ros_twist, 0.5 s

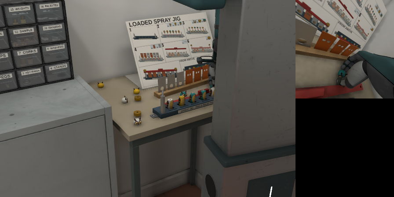R 474 -149 17, -1 -2 -100, 94 -34 0, 28, tips 15 25 125, 24 68 125, 7 68 125. Base. Camera -693 450 551, 88 -23 -42, -27 -96 -2

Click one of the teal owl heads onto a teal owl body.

twist: {linear: {x: 0.000, y: 0.000, z: 0.000}, angular: {x: 0.00, y: 0.00, z: 0.00}}
gripper: {position: 0.007}
thumb: {thumb_x: 0.000, thumb_y: 0.006, thumb_z: 0.000}
index: {index_x: -0.001, index_y: -0.012, index_z: 0.000}
middle: {middle_x: 0.000, middle_y: -0.003, middle_z: -0.001}
cmd_vel: {linear: {x: 0.000, y: 0.000}, angular: {z: 0.000}}
